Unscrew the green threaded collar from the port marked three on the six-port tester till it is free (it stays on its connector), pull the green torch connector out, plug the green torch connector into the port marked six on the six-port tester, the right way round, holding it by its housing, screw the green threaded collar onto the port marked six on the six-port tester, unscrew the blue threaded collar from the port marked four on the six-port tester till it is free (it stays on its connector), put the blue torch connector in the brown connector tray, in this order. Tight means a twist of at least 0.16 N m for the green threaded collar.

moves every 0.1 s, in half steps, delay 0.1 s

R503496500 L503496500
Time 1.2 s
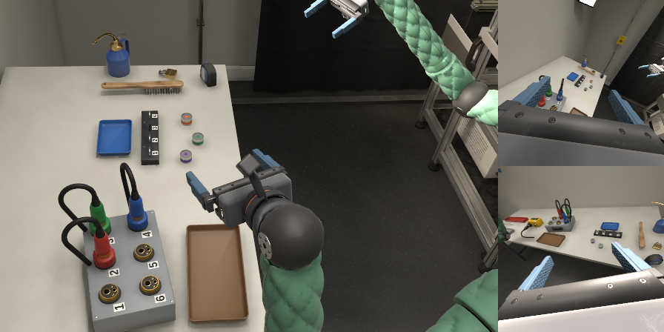C545 R565702592425540448443499582110e700762598 L502664414456527586589496546110e552767333

R503492500 L503490500
R503478500e491480498 L506476500e500482500
R506462500e493464496 L506462500e501466501
R506452500e493456496 L506452500e501460501
R506460500e493462496 L504458498e501466501
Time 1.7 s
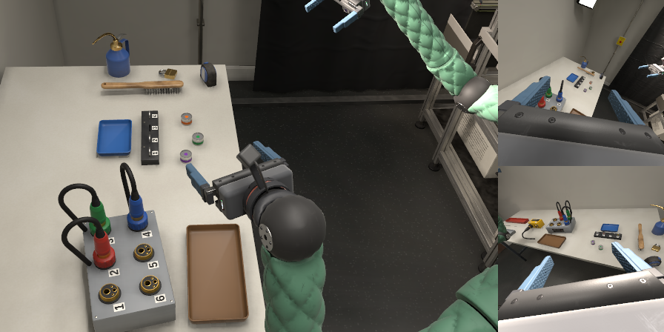C545 R565695592425540448443499582110e700755598 L503658414456527586589496546110e552760333

R503470500e491470495 L503470500e501474501
hold
hold
hold
hold
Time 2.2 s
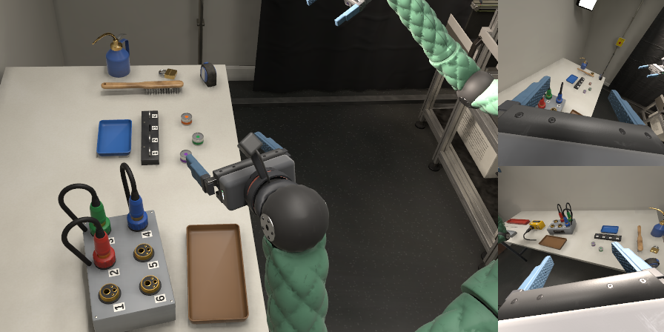C545 R565692592425540448443500582110e700752598 L502655414457527586589496546110e552757333

hold
hold
Le490510523
Le482516540
Le481516545
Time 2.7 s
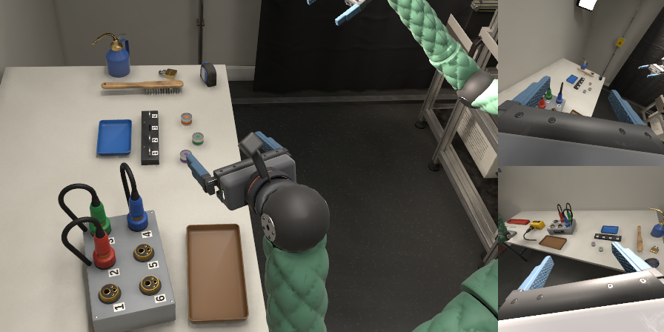C545 R565692592425540448443499582110e700752598 L502655414457527586589496546110e551758338

Le481514545
Le481514548
Le481514548
Le482512549
Le483512552
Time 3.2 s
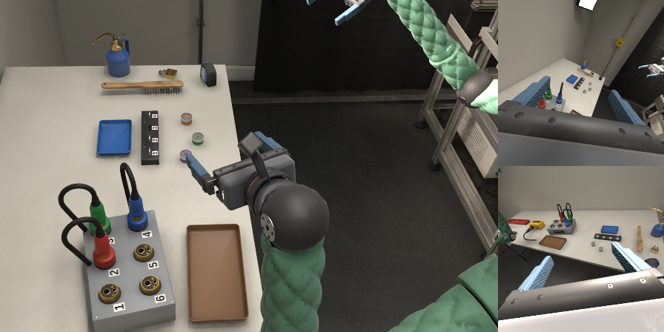C545 R565692592425540448443499582110e700752598 L502655414456527586589496546110e546761350

Le483512555
Le483510555
Le483510555
R501498496500500500460 L500496503500500500460e487508547
R488510475500502500460 L481500524500500500460e502508504
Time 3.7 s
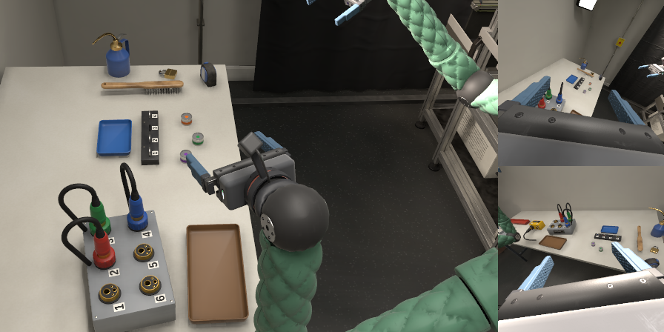C545 R565692592425540448443500582104e700752598 L502655414457527586589496546110e541763363

R472522450499504501460 L458508546500498500460e510504477
R457534426500506503460 L438520562500494500460e507506490
R448540412500506503460 L421526574497488500476e500506508
R446544410499506501460 L416532572494470497500e499498504
R445546406499506501476 L418536563493452496500e500494494
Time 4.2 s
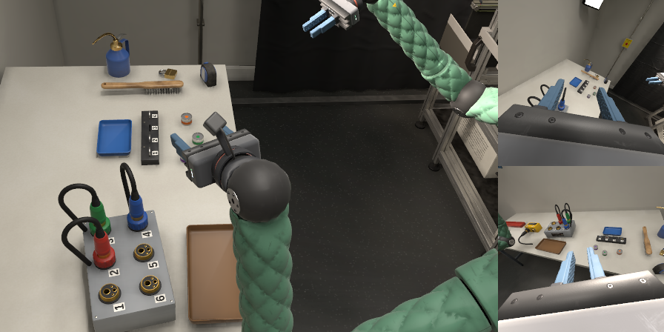C545 R552702573422539451447499585003e693759591 L484661431448530580583496556059e542762361

R446542408500506500500 L430532547491444495500e495482487
R446542405499506501500 L441528535493440493500e490472491
R446542405499508501500 L448528528494438492500e484468499
R446544408500508503500 L454528523494438492500e479456502
R445544409500506503500 L459526522495440490500e478424477
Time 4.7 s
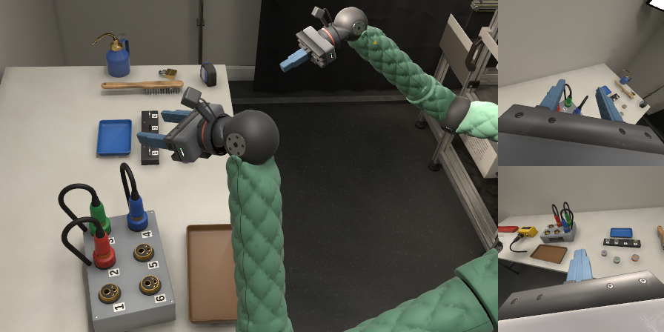C545 R535714548419538456452499588000e682767580 L467670442417540540542497591059e539754359

R445546409499506501500 L461526519497440489500e474402469
R445542406499508501500 L464526513497438489500e468426514
R446544408500508500500 L467528513499440489500e464456557
R446544410500506500500 L470528518499442489500e465450560
R449540416499506501500 L474524514501444490500e468440550
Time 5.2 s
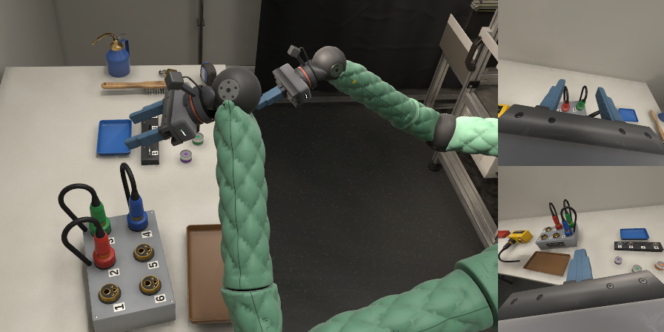C545 R519728524416537461457500590000e670774566 L457679447414550490487498599059e531734362

R466526436500506503500 L485514508501460493500e478452536
R486512462 L496504504501478496500e488476522
R493506478 L502500504503486497500e492476512
R493504480499502501500 L500502506501488499500e493470505
R489506479 L497502506500488497500e493456499
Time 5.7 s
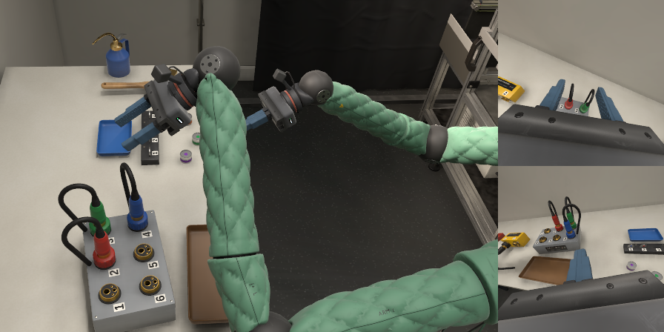C545 R512733513414536463460499592000e665777558 L454682448421554470463498593059e527723365

R488508481 L496502507500488497500e494440492
R491508481500502500500 L497502503503488497500e498428482
R492508479 L500504503503488497500e498428487
R490506478 L500502500503488497500e498432493
R491506481500502500500e489498485 L497502503503488497500e499440501
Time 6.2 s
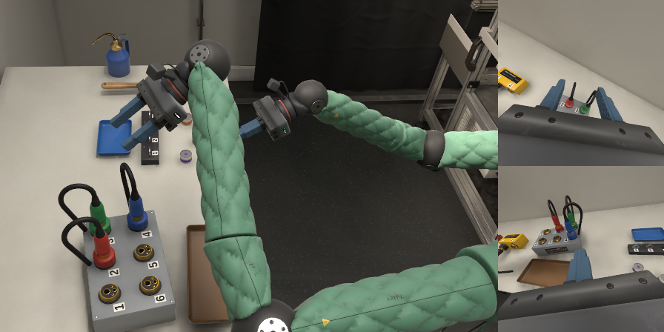C545 R508736508414536464461499592000e662778554 L452685450427556461452498588059e527704361

R489506479e485498478 L497504503501488499500e499438504
R490508478500502500500 L497506503501486499500e499440510
R489508476 L497504503503486497500e498444517
R489508476 L497504506503486497500e498446520
R489508479500502500500 L499504504503488497500e497452524
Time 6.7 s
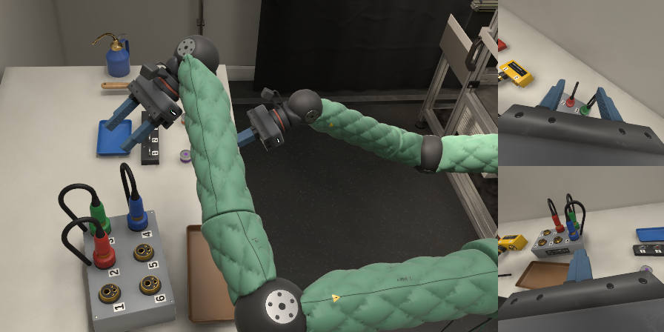C545 R504739502413536465463500593000e659779550 L450687450434558453441498581059e528688361

R490506478 L499502504503486497500e497456527
R490508478 L499504504503486497500e498460526
R486510471499502501500 L496506507503482497500e497452536
R477518457499504501500 L492512509504474496500e498434552
R471524446501506501500 L491518510505466494500e499426567
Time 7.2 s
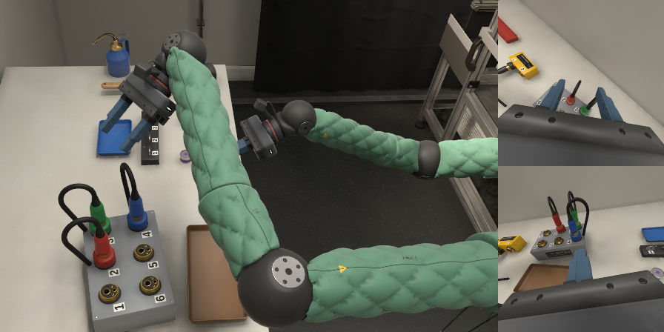C545 R499743494413535467464500593000e656780543 L448690452445561444428498569059e528673367

R466526439501506501500 L489520512507462495500e498432579
R457532426499506501500e461482457 L485528516508454494500e496436602
R448542412499506501500e453458474 L481536521511444494500e496448623
R445542409499506501500e449456464 L479540526513442495500e492468636
R446544410499506501500e447456454 L477548531511440497500e491494643
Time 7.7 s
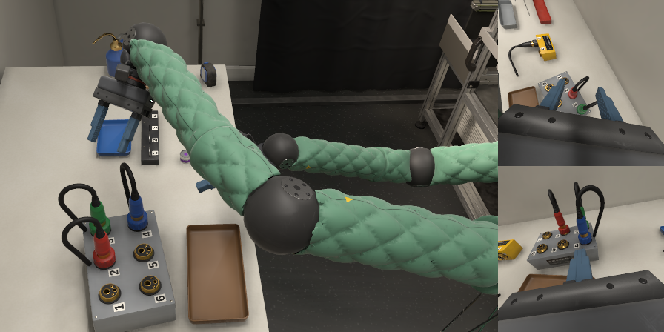C545 R485753474411535471470500595000e646776533 L442700457478569431405499530059e529657391

R452538416500506500500e449450459 L473556532513440498500e489522649
R460530431501506501500e454452461 L469566537511446499500e487550653
R472524445e462460465 L464582540510458501500e487584653
R483514463500502500500e471466476 L462594541507470501500
R492504482500502500500e481476485 L468604535504484501500
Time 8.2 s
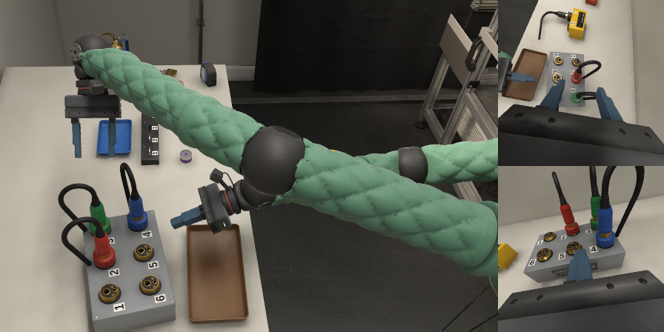C545 R474763457409534475474500596000e637767525 L432721467510575435401500485059e528668424

Re488484492 L476610529
L485614519
L498614514
L509610505
L517592499
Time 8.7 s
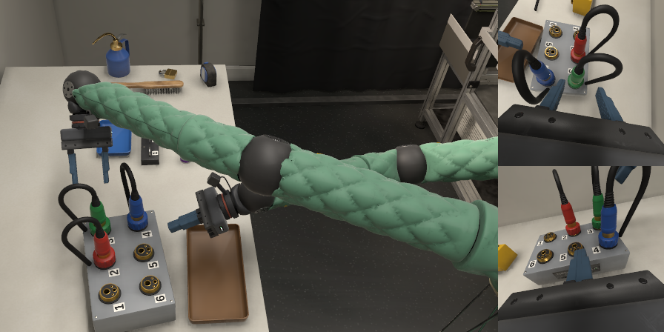C545 R473763457409534476474500597000e636766525 L427751474511575435402500483059e528690439

L521570495
R504496498 L518544498
L515518498
hold
L508494497
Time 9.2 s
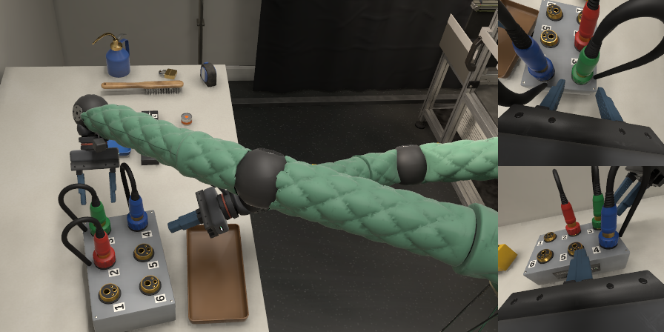C545 R474763457409534476474500597000e636766525 L429763474511575435401500483059e527693437

hold
hold
R503496500
R506494500
R507494498
hold
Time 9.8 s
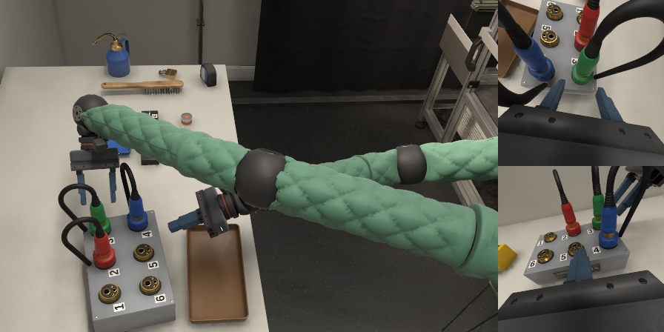C545 R474762457409534476474500597000e636766525 L429763474511576435401500483059e527694437

hold
hold
L508512491
L509528484
L510534471
L511530464
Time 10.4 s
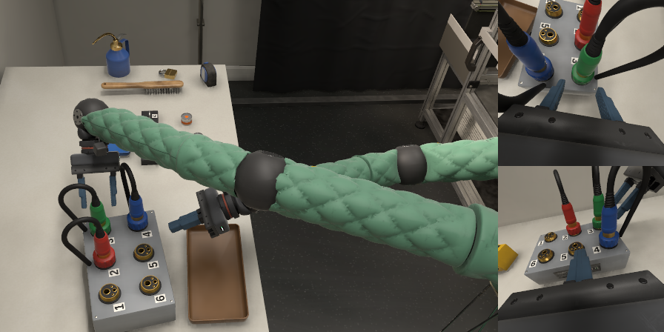C545 R474762457409534476474500597000e636766525 L430768472511576435401500483059e526695434

L512520460
L514510461
L513502465
L509498476
L506498487
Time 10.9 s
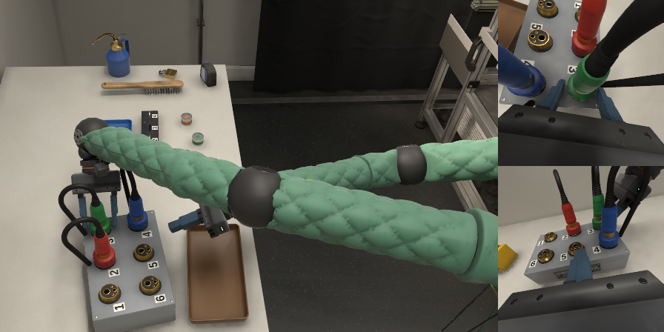C545 R474762457409534476474500597000e636766525 L431773463511576435401500483059e523693423

R503496500
hold
hold
hold
L506494497500500500460
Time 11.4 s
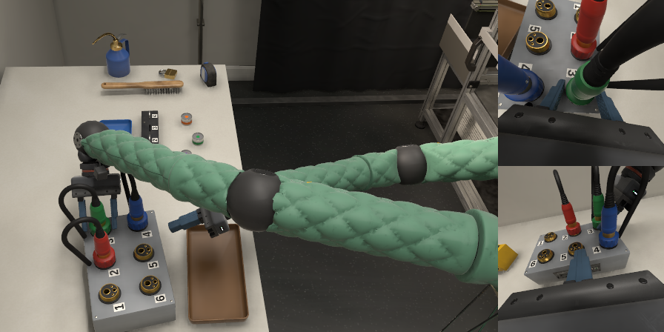C545 R474762457409534476474500597000e636766525 L431773462511576435401500483059e523693422

L506494497499500499460
L504494498499498499460
L503496500500500500460
L506496500500502500490
L510496501500502500490
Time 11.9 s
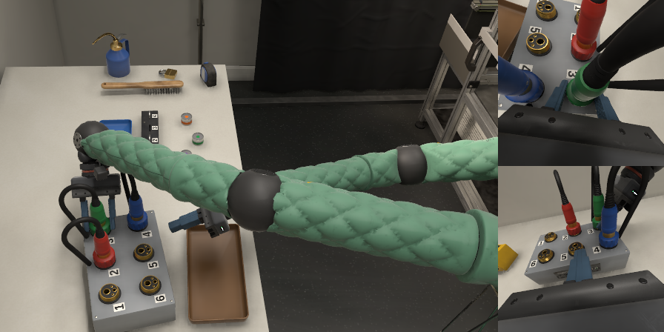C545 R474762457409534476474500597000e636766525 L431773461511575435401500483049e523693422

R503496497 L517496502500504500490
L523496505500506500500
R507494498 L530496506500508500500
R507494501 L534496504500510500500
L537496504500510500500
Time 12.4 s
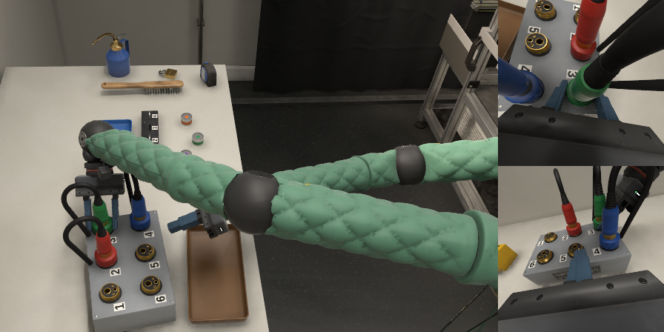C545 R474763457409534476474500597000e636766525 L434773462507575435401499489049e523689417

L536494503500508497500
L533494503500506497500
L531494501501506499500
R503498500 L530494503499506499500
L527494503499506499500
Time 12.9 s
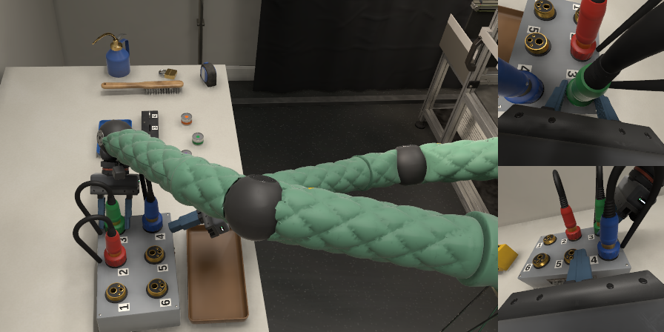C545 R474762457409534476474500597000e636766525 L441773463502575434400499497049e523686411

R503496500e489478501
Re485464511 L511494499
Re484458515
R503498500e484460512
R496506496e483470495 L514494499501500499500
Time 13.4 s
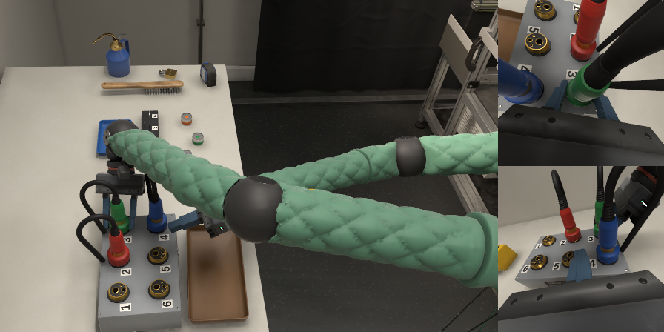C545 R474763457409534476474500597000e635760530 L442773463500575434400499499049e523685410

R487514494 L521494500501504499500
R483520489 L521494500
R481522491 L518494501499502499500
R484522494e482474475
R488522495e477462484
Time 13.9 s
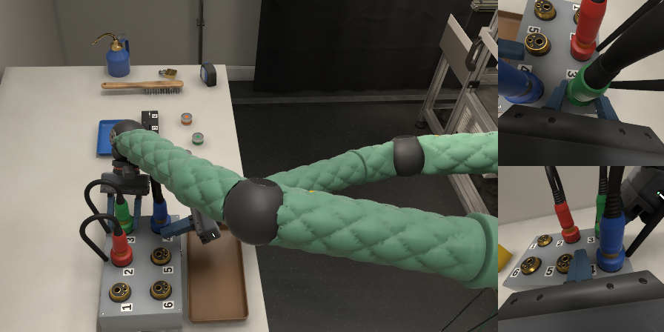C545 R468769455409534476474500597000e632757526 L445773464498575434400499502049e523684408

R494518497e481466488
R500518497500498500500e485478487
R503512500e489486485
R504508501e491492483
Re491492483
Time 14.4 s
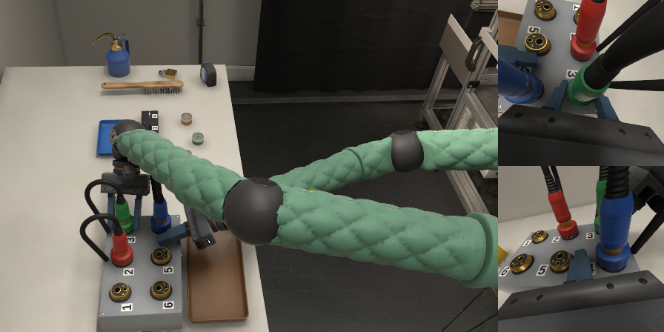C545 R467773455409534475473500596000e631754526 L445773464498575434400499502049e523684408

R506500497
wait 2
L506494500499500499500
L504494498499498499500
R504500498 L506494500500482500500
L506494500500462500500
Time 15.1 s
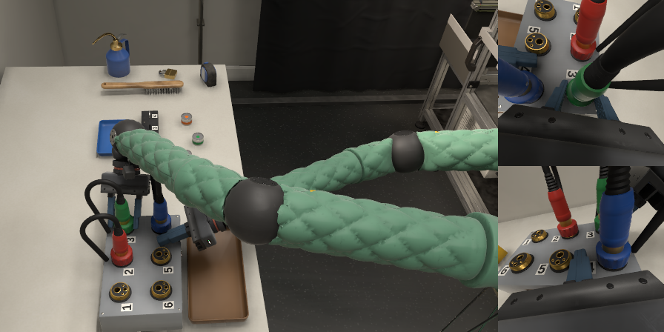C545 R467773455409534475473500596000e631755526 L445773464499575434400499501049e523685409

L508494500500442500500
R504502498 L508494500500430500500
L508494500500424500500
L507494501500430500500
L507494501500444500500
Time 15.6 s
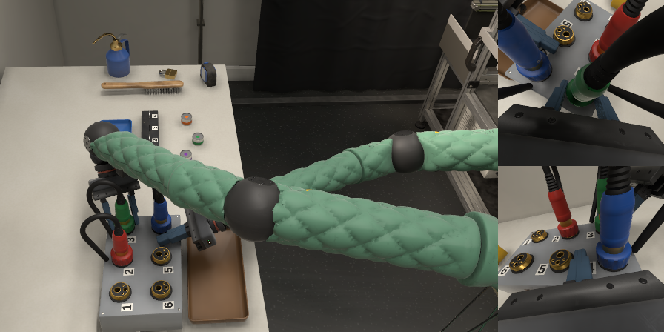C545 R467773455409533475473500596000e631755526 L446773464535575444416500446049e523695417

Re489490485 L506494500501460499500e507546561
L504494498501480499500
hold
hold
hold
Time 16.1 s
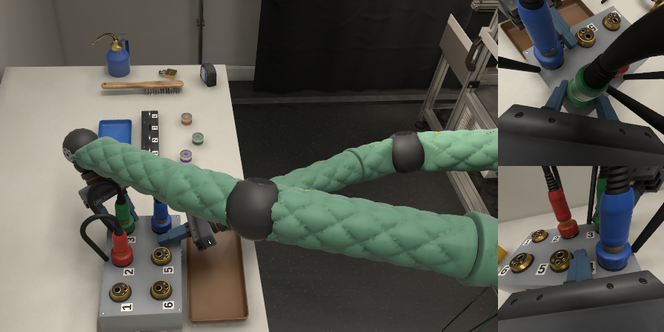C545 R467773455409533475473500596000e631755526 L447773465548575454431500428049e523696420

L504496498500500500500
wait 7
L504496498500500500510
L504494498500504500500
L503494497500520500500
L501496496500538500500
R504504501 L501494496500558500500
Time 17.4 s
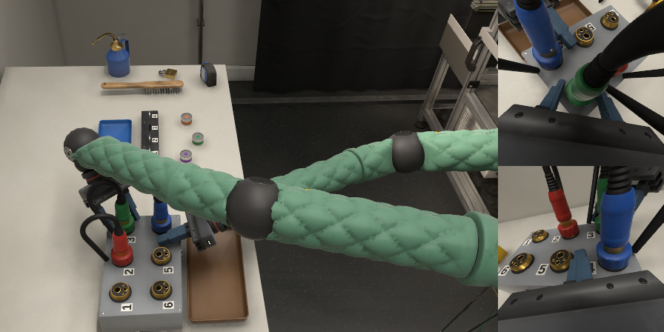C545 R467773455409533475473500596000e631755526 L446773465543575450424500435059e523694419

L500494497500572500500
L500494497500574500500
L499496499500570500500
L499496499500558500500
R504504498 L500496500500542500500e498512487
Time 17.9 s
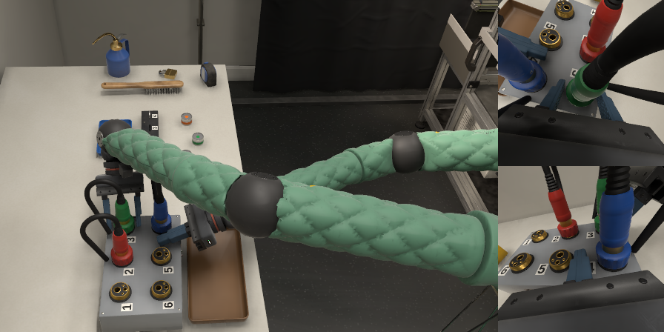C545 R467773455409533475473500596000e631755526 L445773464505575434400500492059e523684411

L501496499500522500500
hold
R503504500
L504494501
hold
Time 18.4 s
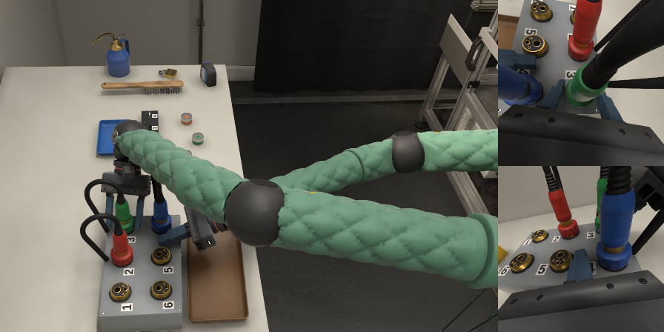C545 R467773455409533475473500596000e631755526 L445773464496575434400500506059e522684407

hold
L504494498
L507492498
L506492500
hold
L503494500
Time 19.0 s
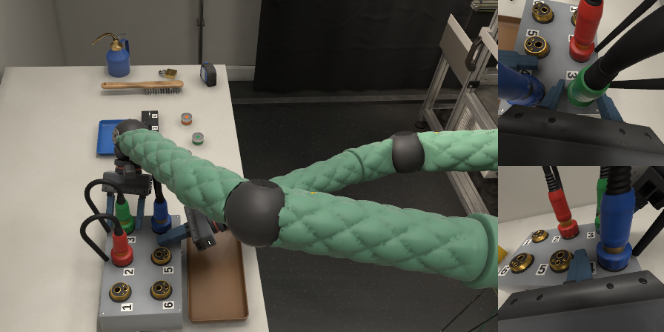C545 R467773455409533475473500596000e631755526 L445772464496575434400500506059e523684407

hold
L504496498501500501460
L503498500501500501460
L500498500500498500460
L503498500500484500490
L504500501500464500490
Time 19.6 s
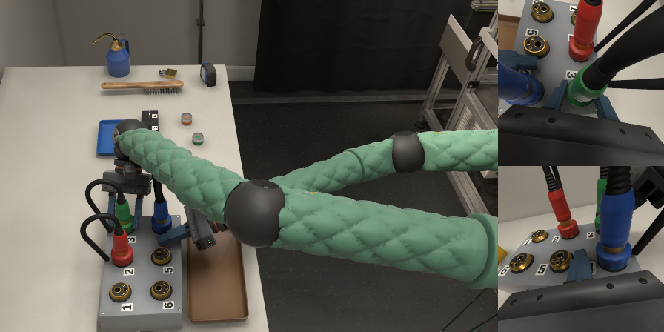C545 R467773455409533475473500596000e631755526 L445772464497575434400500504049e522685408

L506498500500446500490
L507498501500430500500
L507498501500426500500
L507498501500428500500
L506498500500440500500
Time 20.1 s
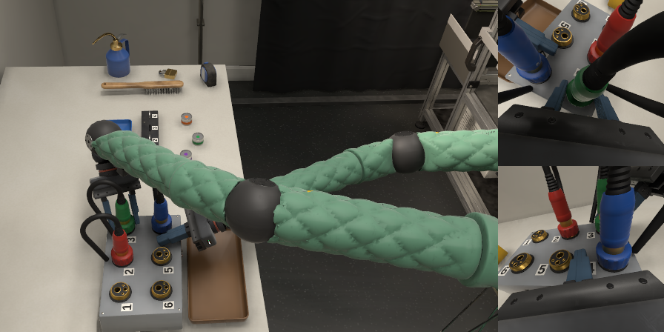C545 R467773455409533475473500596000e630755526 L446772464533575443414500449049e522695417

Re492490488 L506498500500454500500e505544556
Re492490488 L504498498501474499500e507526558
hold
L503498500
hold
